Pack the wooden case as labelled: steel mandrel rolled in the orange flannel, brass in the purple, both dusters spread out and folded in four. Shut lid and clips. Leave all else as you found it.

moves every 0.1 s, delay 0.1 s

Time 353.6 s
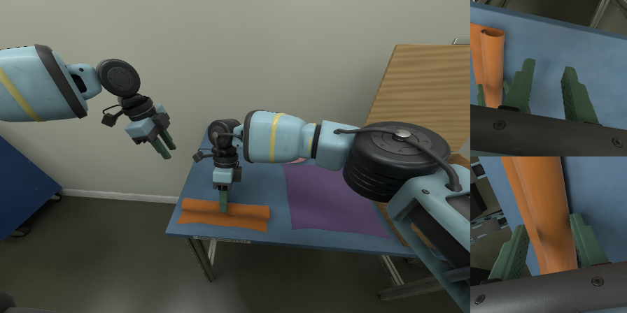C542 R488611312496591459509541591045e553547293 L448581340524597501509496600030e381527283 E505542

R500508496 L499499502497501498500
R499504498
R500502499
R500502499
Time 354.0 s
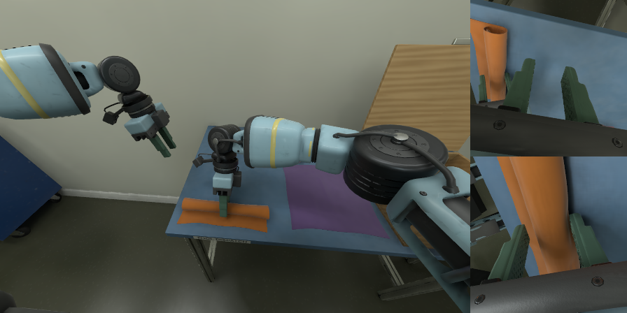C542 R488614310496592460509540591045e554548293 L447581341526596497510500599030e382528285 E505542

hold
R500502499500500500491
R500502500
hold
hold
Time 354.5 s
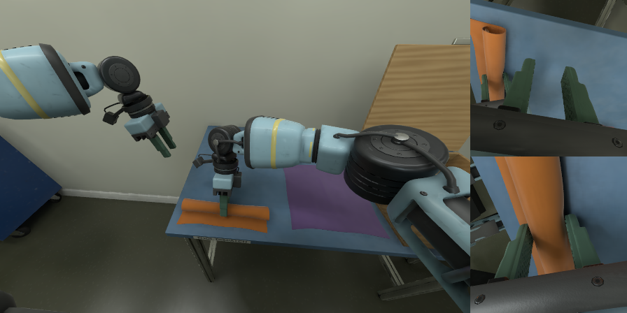C542 R488614310496592460509540591036e554548293 L447581341526596498510500599030e382528284 E505542

R500500501499500500464
hold
hold
hold
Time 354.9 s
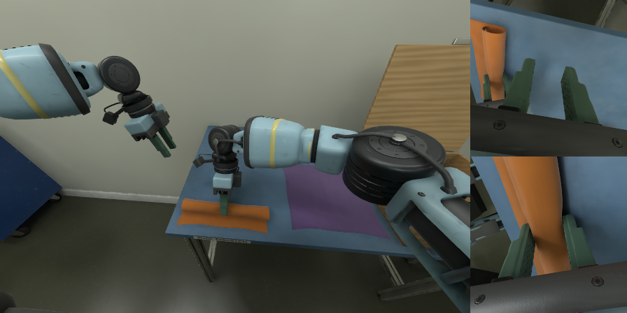C542 R488614311496591459509541591031e554548293 L447581341526596498510500599030e382528284 E505542

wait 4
R500499500503500500500
R500499501506500500500
R500499503509500499500
R500498504512500499500
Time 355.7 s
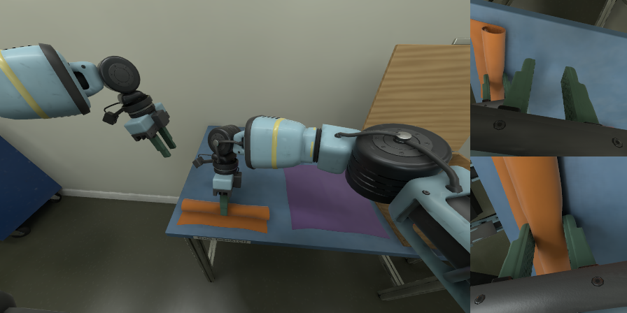C542 R488614311496593463509537592031e555547293 L447581341526596498510500599030e382528284 E505542

R501498505514500499500
R501498506515500498500
R501498507515500498500
R500498507516500499500
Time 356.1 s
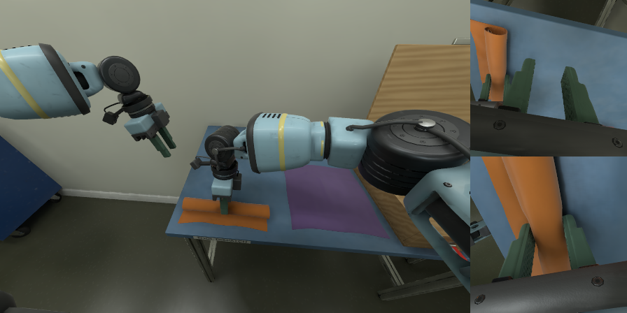C542 R489614312498598483510517598031e558541293 L447581341526596498510500599030e382528284 E505542

R501498508516500499500
R501498508515500498500
R501497508515500498500
R500498507516499498500e496482496
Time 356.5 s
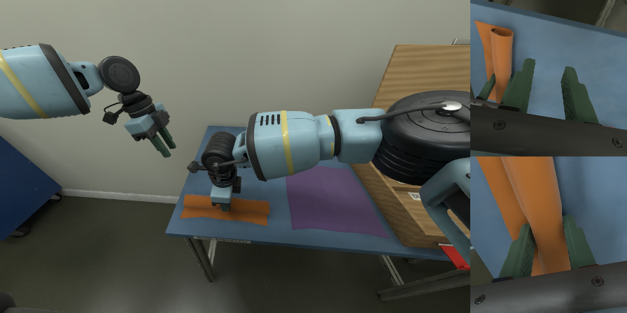C542 R489614316501600506510493599031e558535292 L447581341526596498510500599030e382528284 E505542

R500498507516499498500e493483496
R500498507515500498500e492485496
R501498507514500499500e493489497
R501499506513500499500
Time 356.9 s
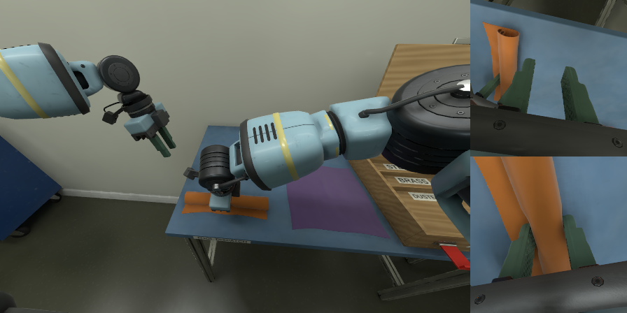C542 R489613319503595530509470595031e555528290 L447580341526596498510500599030e382527284 E505542

R501499504510500499500
R500499502507500499500
R500499502504500499500
hold
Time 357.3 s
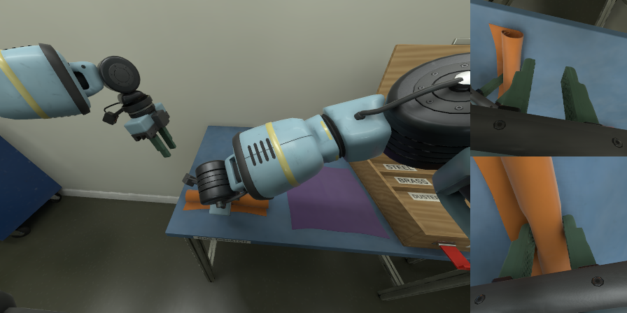C542 R489614321504590544509456589031e552526290 L447581341526596498510500599030e382528284 E505542

hold
hold
hold
hold
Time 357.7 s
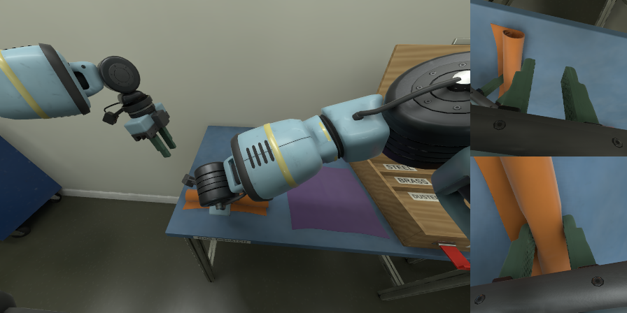C542 R489614321505589545509455589031e552526290 L447581341526596498510500599030e382528284 E505542

R501500502
R501500505
R502500509
R502500513
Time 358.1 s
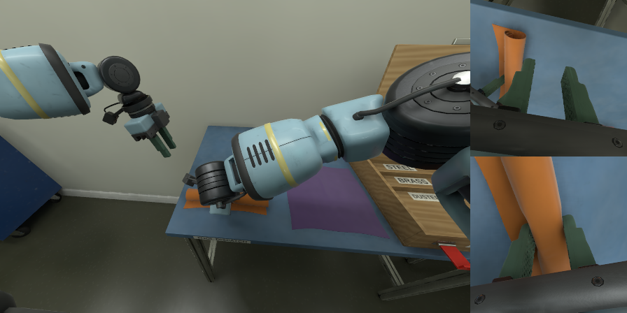C542 R489614322505589545509455589031e552526290 L447581341526596498510500599030e382528285 E505542

R502500514
R501501514
R500501511
R500500507501500500510
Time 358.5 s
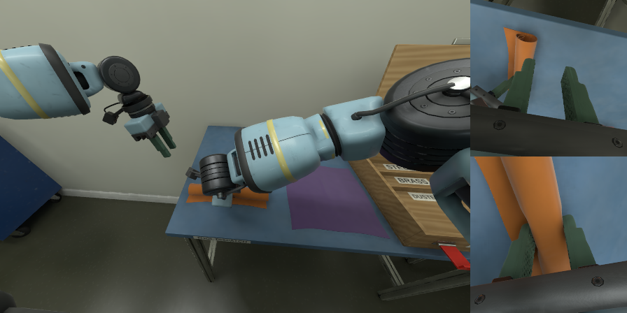C542 R490614327505589545509455589031e553528290 L447581341526596498510500599030e382528284 E505542

R500500504501500500507
R501501503500500500508
R500501502
R500501501
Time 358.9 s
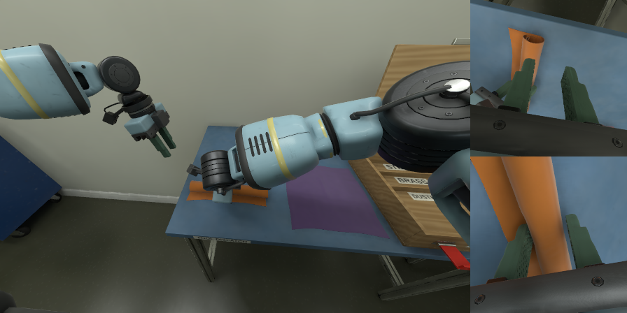C542 R490613330505589545509454589042e553528290 L447581341526596498510500599030e382528285 E505542

R500497499
R500493496
R500488496
R500486497
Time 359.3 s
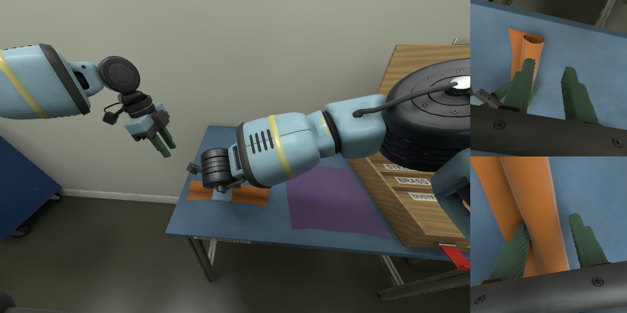C542 R490612329505589545509455589044e554527290 L447581341526596498510500599030e382528284 E505542

R500490498
R499496499
hold
hold
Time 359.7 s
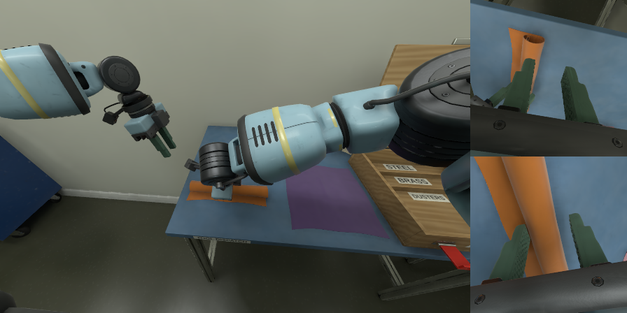C542 R490608329505589545509455589044e554524289 L447581341526596498510500599030e382528284 E505542

R501494503503500500500
R501488506506500500500
R501485510508500499500e496489496
R501486514510500499500e494490496
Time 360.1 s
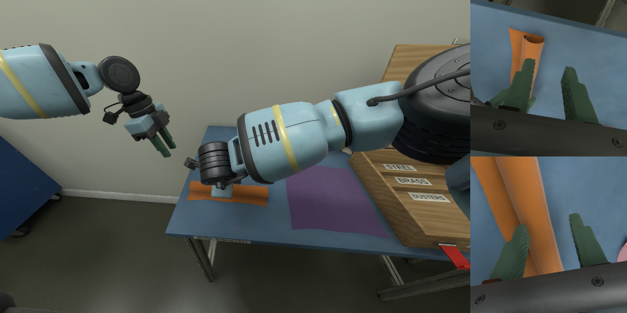C542 R490604330505586550509450586044e554521288 L447581341526596498510500599030e382528284 E505542

R502492520507500499500e496498499
R503500524e498505502
R503506524
R502509520
